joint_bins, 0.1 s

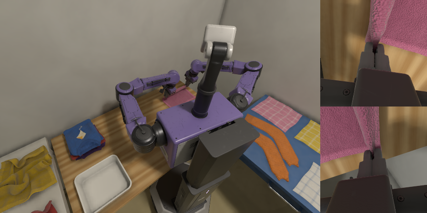R joints 116 63 57 110 -70 -75 -36, 530 -280 81, 27 6 -96, 94 21 28, 4. L joints 95 6 82 90 -69 -102 40, 483 -68 80, 27 6 -96, -94 -21 -28, 6. Torso joints 643. Base. Camera -265 331 865, 62 -29 -73, -41 -91 1

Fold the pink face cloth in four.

128 137 126 137 117 133 130 0 130 126 124 134 123 129 137 0 128 128 128 128
